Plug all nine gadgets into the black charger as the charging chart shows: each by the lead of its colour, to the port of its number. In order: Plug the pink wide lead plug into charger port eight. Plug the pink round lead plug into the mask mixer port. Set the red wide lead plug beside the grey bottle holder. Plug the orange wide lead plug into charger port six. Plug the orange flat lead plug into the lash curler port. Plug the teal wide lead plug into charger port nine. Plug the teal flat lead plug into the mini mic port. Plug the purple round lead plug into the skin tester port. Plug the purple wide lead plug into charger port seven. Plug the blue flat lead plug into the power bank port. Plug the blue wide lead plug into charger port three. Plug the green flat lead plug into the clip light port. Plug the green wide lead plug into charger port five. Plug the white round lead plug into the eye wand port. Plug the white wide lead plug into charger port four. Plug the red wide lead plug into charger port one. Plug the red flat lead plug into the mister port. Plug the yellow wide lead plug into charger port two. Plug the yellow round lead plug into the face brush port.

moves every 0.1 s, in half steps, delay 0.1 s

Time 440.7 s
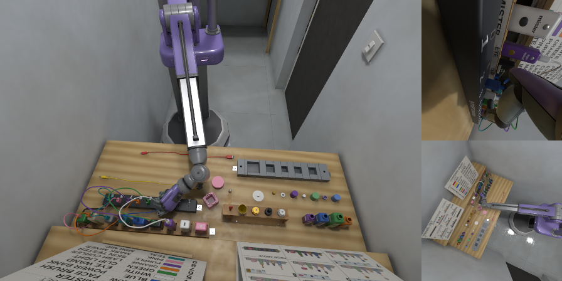C557 R435712315412545516481497402003t517530605i518565605m507533571r493529565l483531557e479678359

Rt501499499r499501504l500501506
Rm500501503r500501503l500501505
R499496502t500501499m500501503r500501503l500500503
R506488500r500501503l500500502
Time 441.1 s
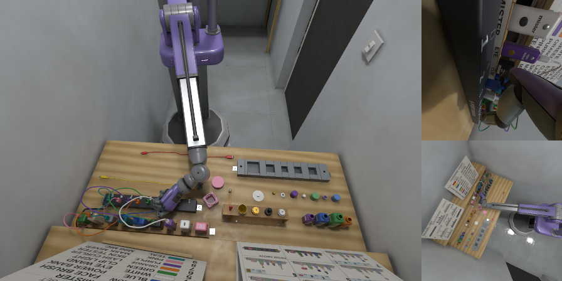C557 R435712315412545516481497402011t518526604i517570605m507534580r492530572l482531564e479678359

R513478498m499501503r499501503l500501502
R522466497m499501503l500501502
R526458498r500500502l500501502
R519470500m500501503r500500502l500501502
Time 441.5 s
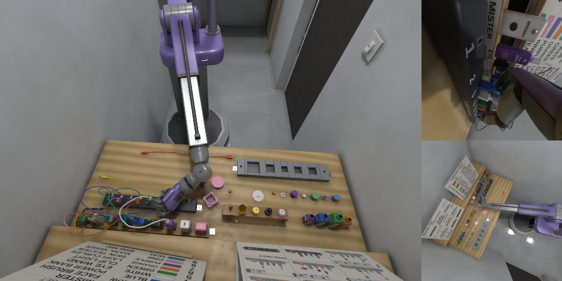C557 R437709315412545516481496402011t517526604i517570605m506535582r491531576l482531566e482675358

Rl500501502
Rl500500503
Rm500500502
R498496506
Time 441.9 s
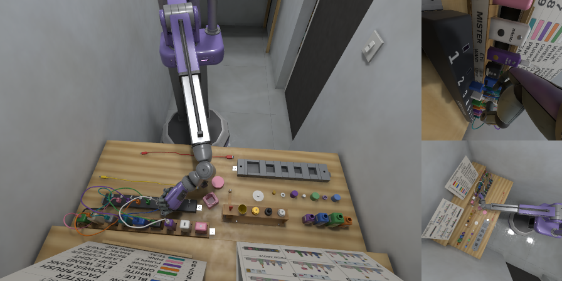C557 R440704314412545516481497402012t517526604i517570605m506536586r491531578l482532569e484672358

R499486523499500497500
R499474546497500491500
R490470568495498471500
R479472582494498449500
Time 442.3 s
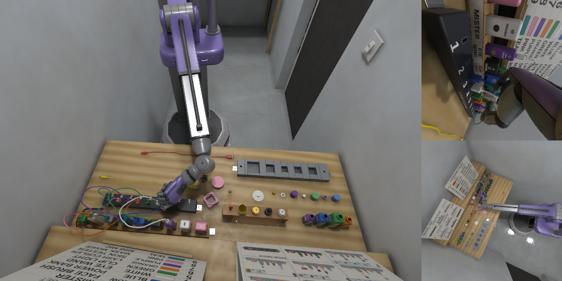C557 R441701321415551515481496402011t517526604i517570605m506536587r491531578l482532570e483668363

R471474581490498440500
R469480574490498440500
R469486568491496438500
R468488563491496438500
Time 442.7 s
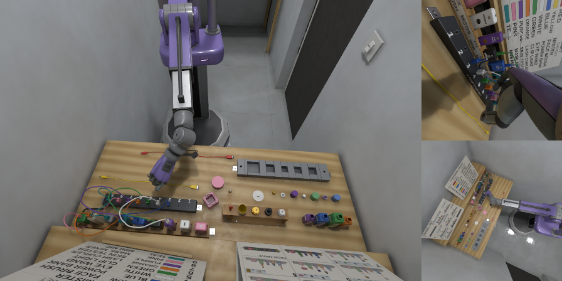C557 R436698337443582509482499402011t517526604i517570605m506536587r491531578l482532570e467652383

R467490563489498437500
R467490561489498437500
R464492564491496438500
R463496566491496438500
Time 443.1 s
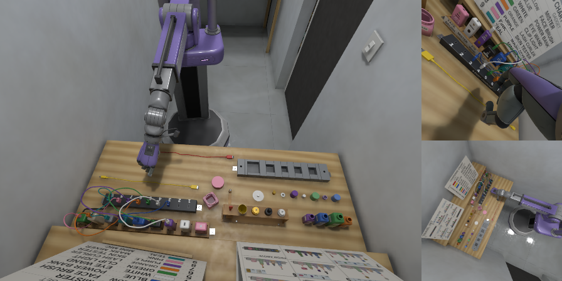C557 R431697349480598503484499401011t517526604i517570605m506536587r491531578l482532570e445643400

R460498569491498438500
R458500577491498438500
R455500586492498449500
R455500590495498465500
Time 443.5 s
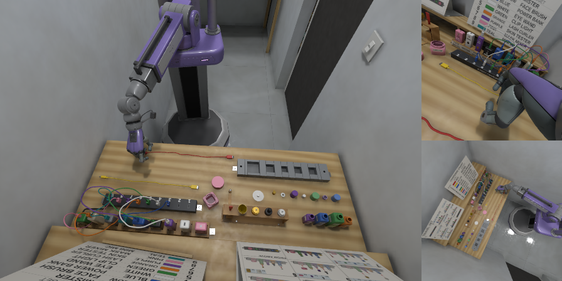C557 R424697365529596496486500401011t517526604i517570605m506536587r491531578l482532570e422644416

R464504577498498480500
R473506554
R487504527
R495502509
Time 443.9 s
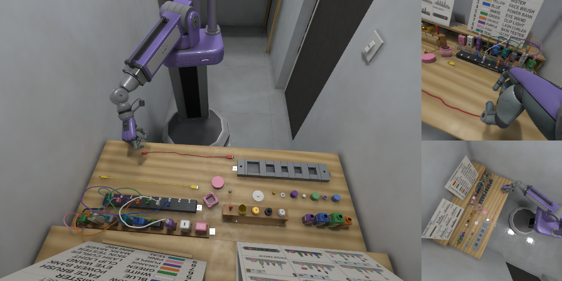C557 R418697380540591494487499401011t517526604i517570605m506536587r491531578l482532570e410647431

hold
hold
R500498500
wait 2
R500500500
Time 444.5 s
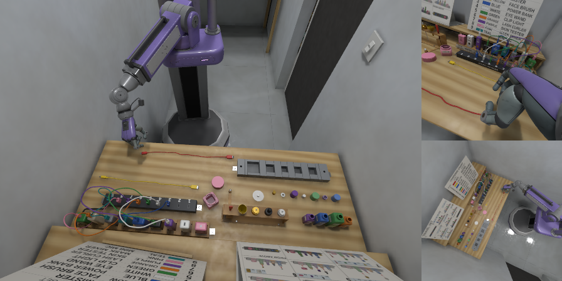C557 R417697380540591495487500401011t517526604i517570605m506536587r491531578l482532570e410647432

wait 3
B500502500
B501509500
B503519500
B505529500
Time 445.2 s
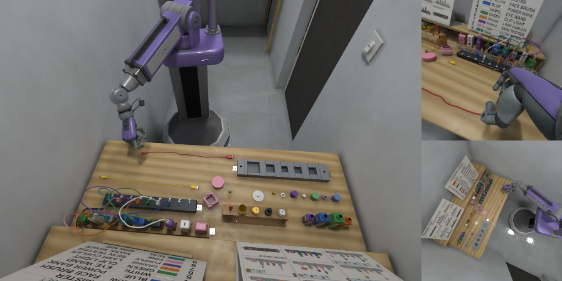C557 R418697380540591495487500401011t517526604i517570605m506536587r491531578l482532570e411647432

B506538500
B507545500
B508553500
B509558500
